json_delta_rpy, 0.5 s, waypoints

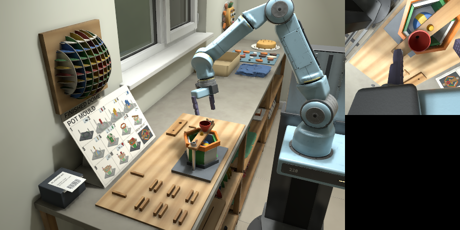R 150 -399 246, 15 27 -95, 86 -51 -1, 72. Base. Camera 1232 -65 784, -80 -38 -45, -42 91 -2

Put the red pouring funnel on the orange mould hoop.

{"arm": {"position": {"x": -4.5, "y": 10.4, "z": 40.9}, "rotation": {"roll": -2.8, "pitch": 1.7, "yaw": 0.0}}, "base": {"forward": -0.1, "left": 0.0, "turn_left": 0.0}}
